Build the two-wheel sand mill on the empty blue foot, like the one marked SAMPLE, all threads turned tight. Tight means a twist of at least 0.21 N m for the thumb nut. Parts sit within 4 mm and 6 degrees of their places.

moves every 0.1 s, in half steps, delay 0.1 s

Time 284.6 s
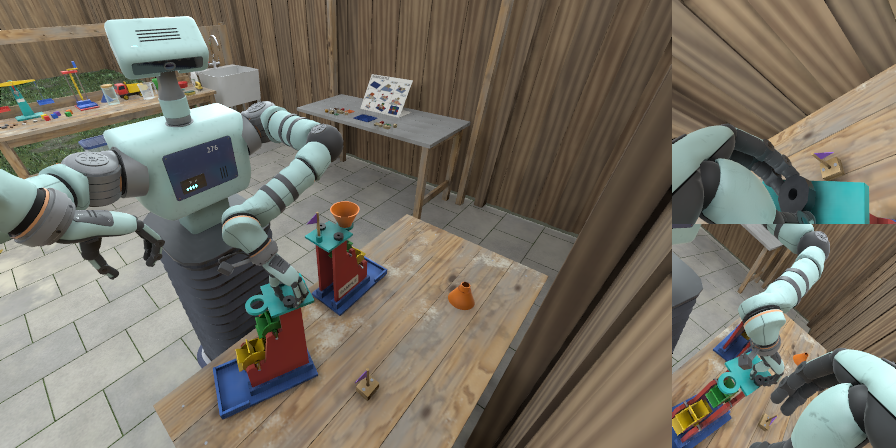C536 R423573334491599505575503566034t513516604i520563605m506562605e350562335 L468637372500600499406500534021t512477604i520442605m505444605e489569437

hold
Lt504474490i498515496m500514494
hold
hold
hold
L501498503500530500500
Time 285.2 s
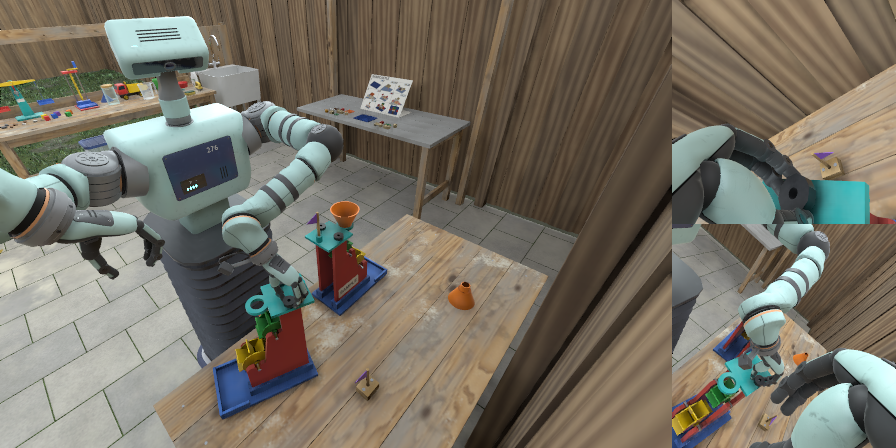C536 R423573334491599505575503566034t513516604i520563605m506562605e350562335 L468637372500600499406500534019t512476604i521442605m506445605e489569437

L501498503500560500500
L502496504500570500500
L502498504498566499500
L501498503498542499500
hold
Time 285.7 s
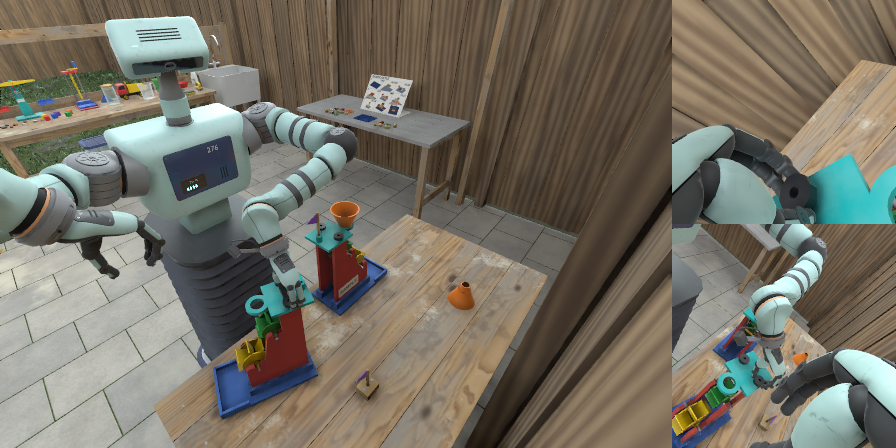C536 R423573334491599505575503566034t513516604i520563605m506562605e350562335 L468637372500600499437501577019t515476604i521442606m506446605e499575448

Li497515495m499511495
hold
L499496502500504500500
L501496503500526500500e511502515
L502496504500548500500
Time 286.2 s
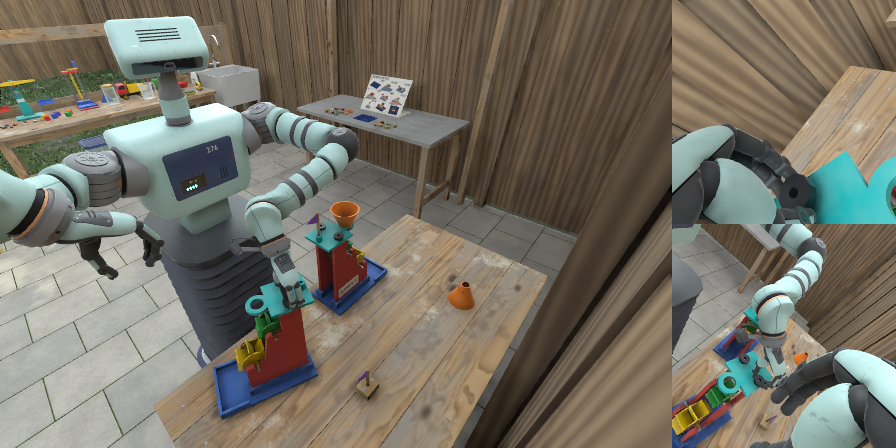C536 R423573334491600505575503566034t513516604i520563605m506562605e350562335 L468637372500600499448500585019t515476604i519442605m505446605e500575449

L501496503499556502500
L501496503497554501500t499474489
L501496503498534499500
hold
L499496502500502500500
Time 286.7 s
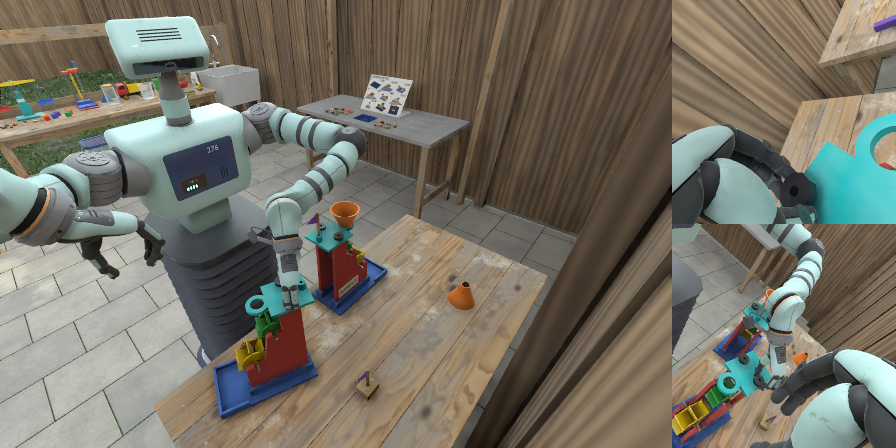C536 R423573334491599505575503566034t513516604i520563605m506562605e350562335 L469637372500600499476501597019t516475604i519441605m505447605e504578456

Lt497475490m500510496
hold
L498496503500506500500
L499496502500526500500
L501496503498548499500
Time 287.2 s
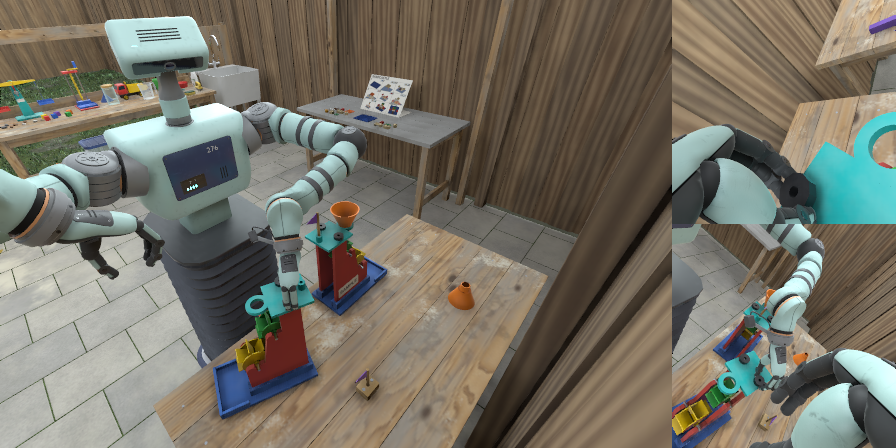C536 R423573334491599505575503566034t513516604i520563605m506562605e350562335 L469637372500600499485500599019t515475604i519441605m505446605e505578457

L501496503498558499500
L500496500498556499500t497475490
L500496500497534501500
L499496502500512500500
hold
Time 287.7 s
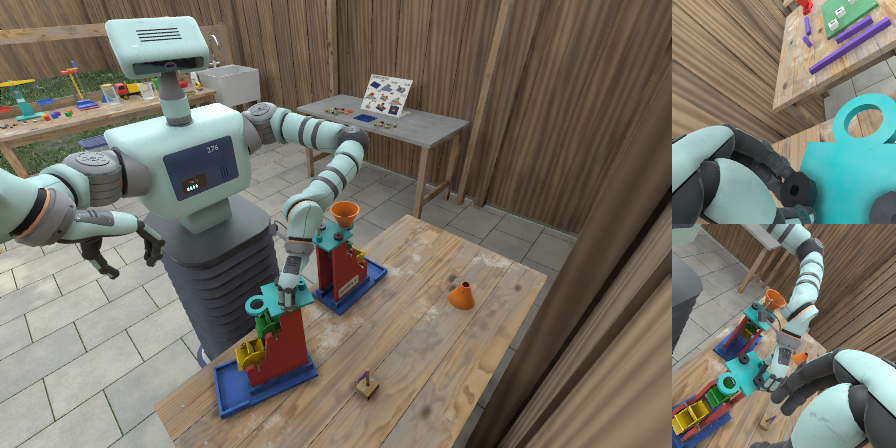C536 R423573334491599505575503566034t513516604i520563605m506562605e350562335 L469637371499600499521501598018t515475604i519441605m505448605e506578459

Lt495475490i500517495
Lt497481493i500513496m500507497
Lt498493498i500504499m500502499
L498496506t500501500i499499500m500499500
Lt500501500i499499500m500499500
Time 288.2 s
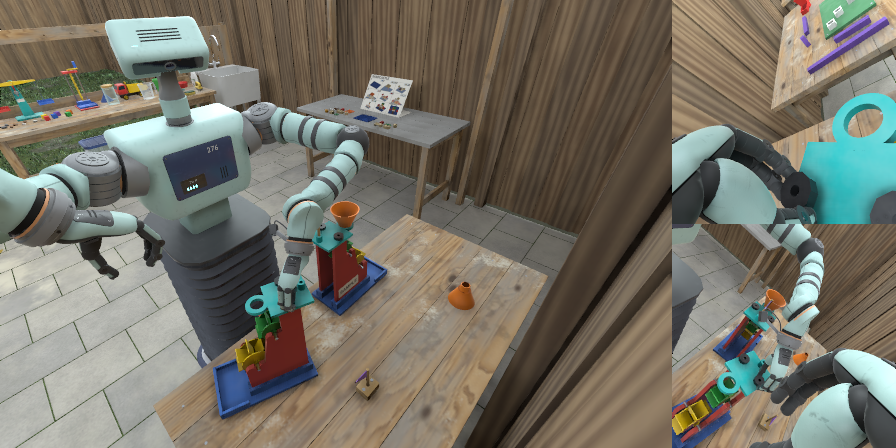C536 R423573334491599505575503566034t513516604i520563605m506562605e350562335 L469637371500600499521501598020t515477604i519440605m504447605e506578459

L498496503t500501500i499498500m500498500
Lt500502500i500498500m500498500
Lt499506500i500494500m500493500
Lt498509500i501493500m501488500
Li501496500m501488500
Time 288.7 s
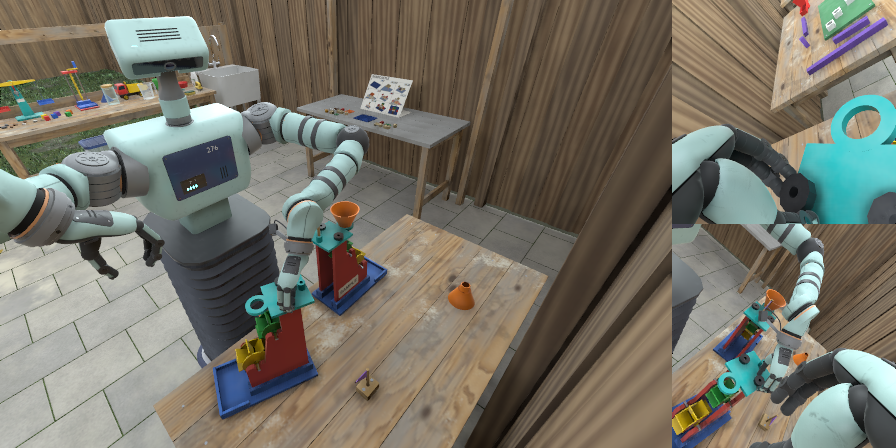C536 R423573334491600505575503566034t513516604i520563605m506562605e350562335 L469637371500600499521501598033t515483604i519434606m505439605e506578459

Li501500500m501494500
Lm500499500
Lt499500500m500502500
hold
L501494503
L499488504
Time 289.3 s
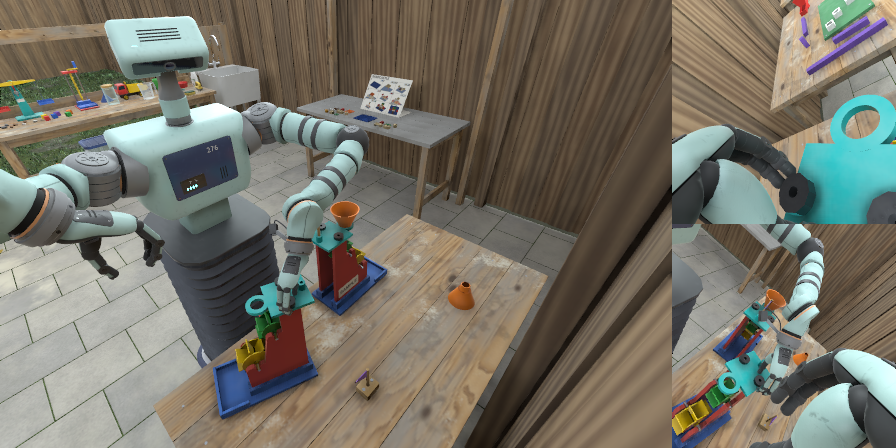C536 R423573334491599505575503566034t513516604i520563605m506562605e350562335 L469636371500600499521501598040t513487604i520434606m505435605e506578459

L499480504
L501472503
L501466503e500476500
L498464503e500474500
L499464502e501478503
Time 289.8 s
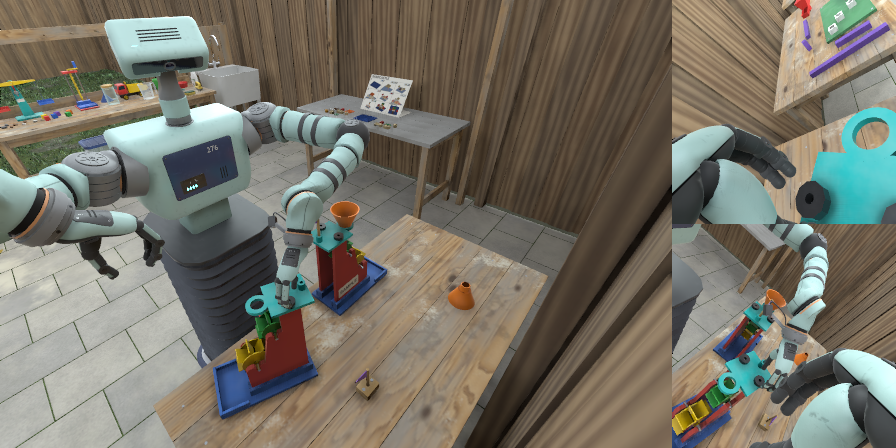C536 R423573334491600505575503566034t513516604i520563605m506562605e350562335 L469630371500600499521501598039t513487604i520434606m505435605e507573460

L501468503e501486503
L501480503e501490503
L499494504
hold
hold
L507472505495494507500t500506500i500495500m500494500
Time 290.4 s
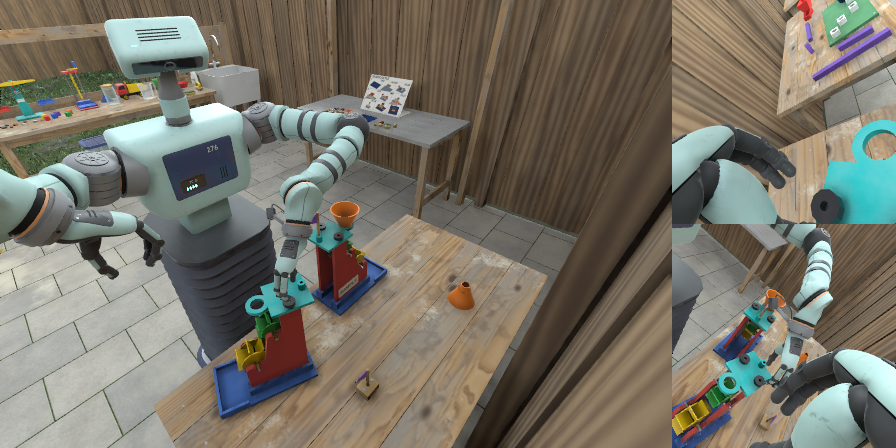C536 R423573334491599505575503566034t513516604i520563605m506562605e350562335 L469626371500600499521501598039t513487604i520434606m505435605e507570460

L519452508491486513500t500511500i500489500m500489500
L545470516486474520500t500516500i500484500m500484500
L572498523483466527500t500518499i500485500m500483500
L585510525481462531500
L588508524480462532500t500507499i500494499
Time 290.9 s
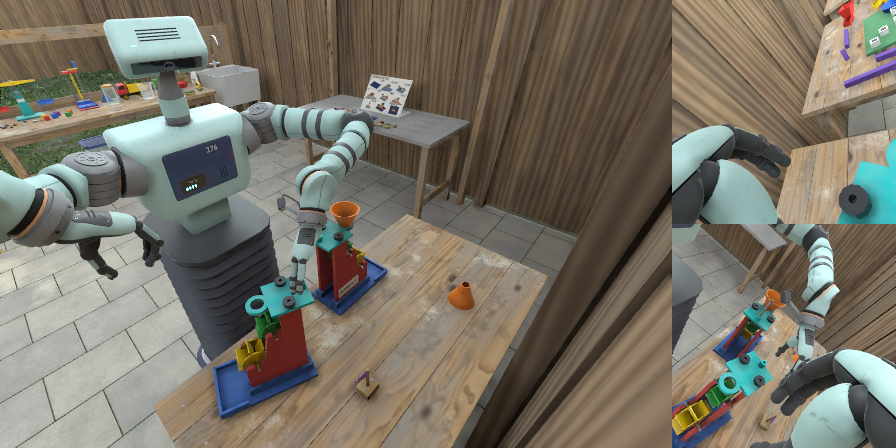C536 R422573334491600505575503566034t513516604i520563605m506562605e350562335 L480621374483598486498514599075t513505604i520416606m505416606e513574475

L583512524480462532500
L579520523480462530500
L571538520480462530500
L561552518482464529500
L543556515488474521500
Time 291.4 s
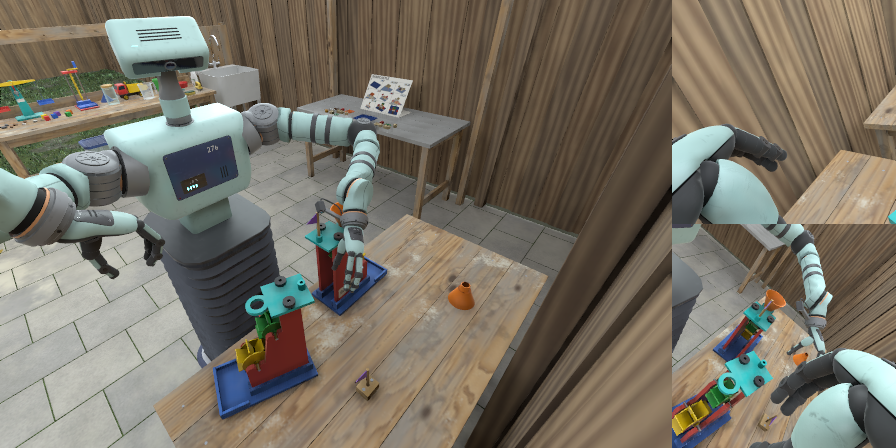C536 R423573334491600505575503566034t513516604i520563605m506562605e350562335 L501628378465585459458525587080t513509604i520413605m505413605e514589491

L528552509493486510500
L512530504
L501506503
hold
hold
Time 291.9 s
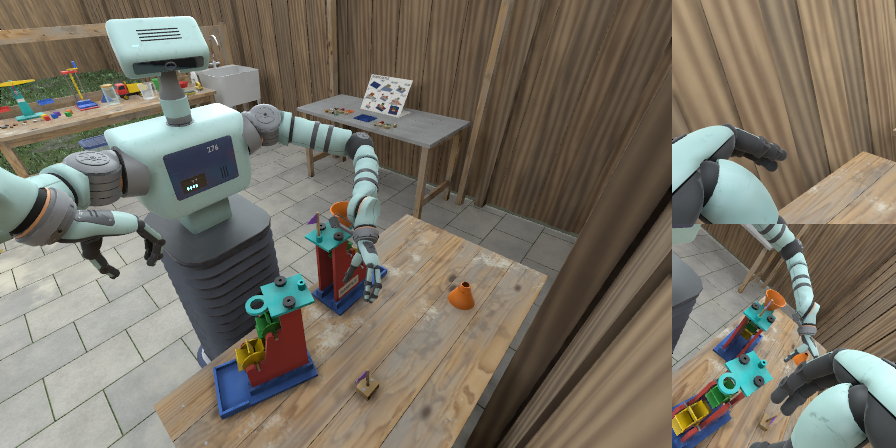C536 R423573334491599505575503566034t513516604i520563605m506562605e350562335 L507637380463580452448525582080t513509604i520413605m505413605e513595493

hold
hold
L500498500
L498498499
hold
hold
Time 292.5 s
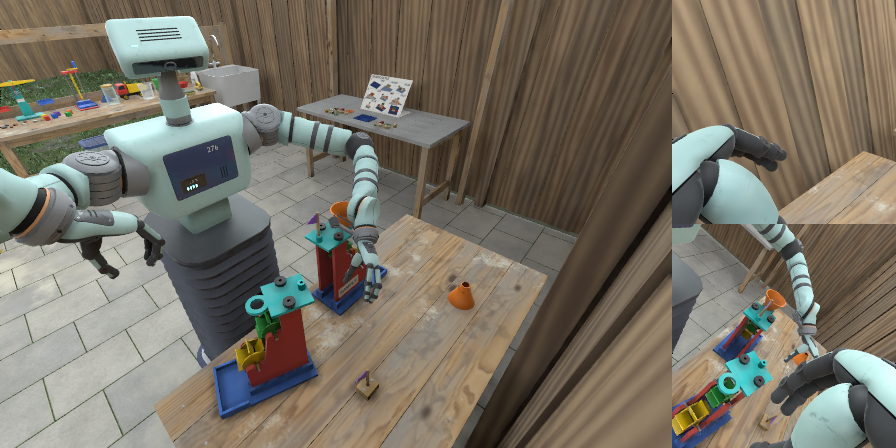C536 R423573334491599505575503566034t513516604i520563605m506562605e350562335 L507637379463580453448525582080t513509604i520413605m505413605e513595492

hold
B500502500
B500510500
B500520500
B500531500
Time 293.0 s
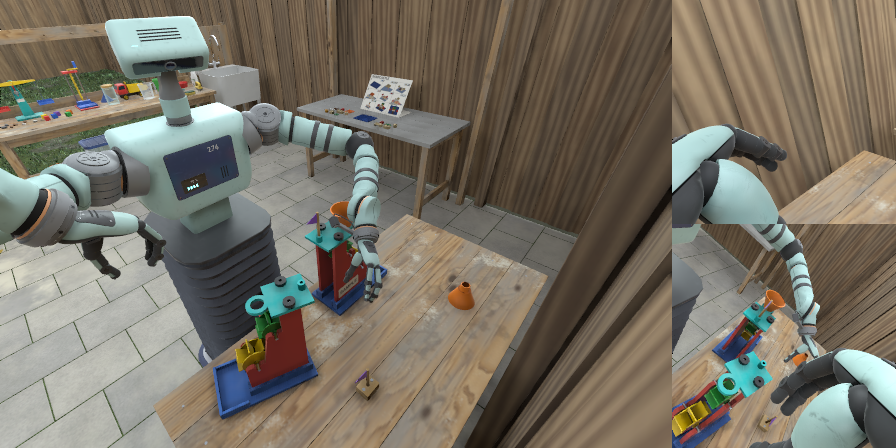C536 R424573336492600505575503566034t513516604i520563605m506562605e353562338 L509637381464580453448525582080t513509604i520413605m505413605e516595495

B500540500
B500548500
B500555500
B500561500
B500564500
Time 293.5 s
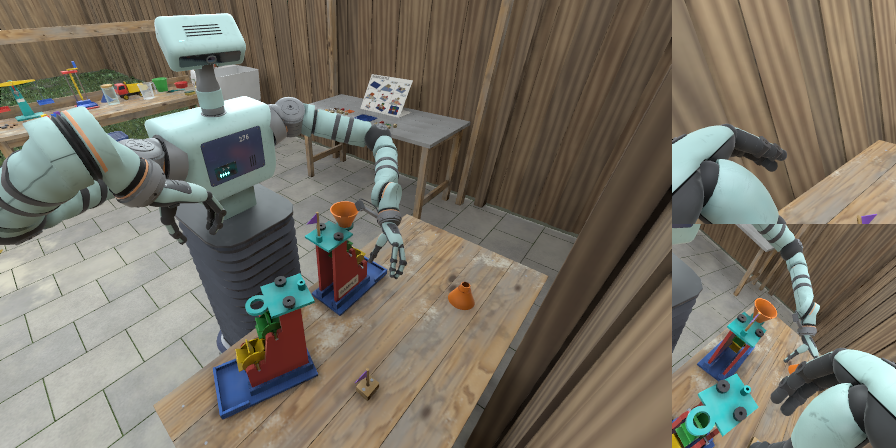C536 R447573360491600505575503566034t513516604i520563605m506562605e372562358 L531637405464580453448525582080t513509604i520413605m505413605e535595516

B501565501
B501566501
B500565500
B500561500
B500555500
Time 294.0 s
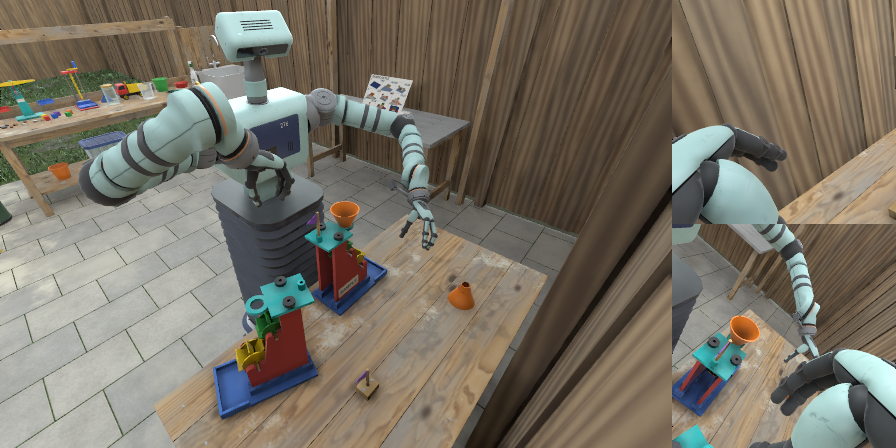C536 R470572384491599505575504566034t513516604i520563605m506562605e397562384 L554637429463580452448525582080t513509604i520413605m505413605e559595542

B500549500
B500541500
L493496495 B500532500
B500522500
B500512500
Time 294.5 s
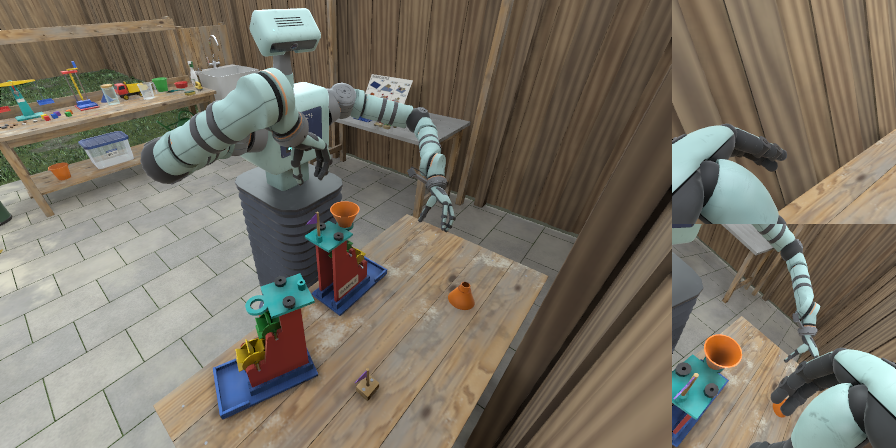C536 R484572399491599504575504566034t513516604i520563605m506562605e411562399 L568637444463580452448525582080t513509604i520413605m505413605e573595556

hold
hold
hold
hold
hold
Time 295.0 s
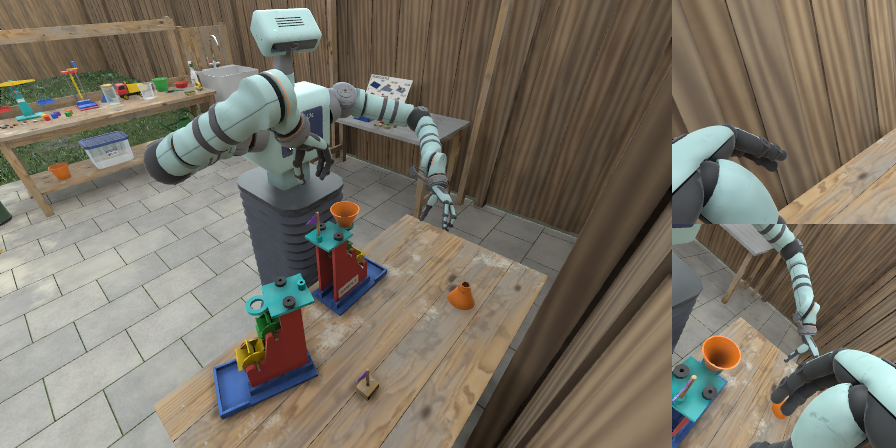C536 R483573398491600505575503566034t513516604i520563605m506562605e411562400 L567637444464580453448525582080t513509604i520413605m505413605e574595557

hold
R501502506 L499502504
R499514502e504514498 L497514501e498528499
R498530499e502528497 L497530501e500552500
R498544499502500501500e502540494 L499546502e503566499
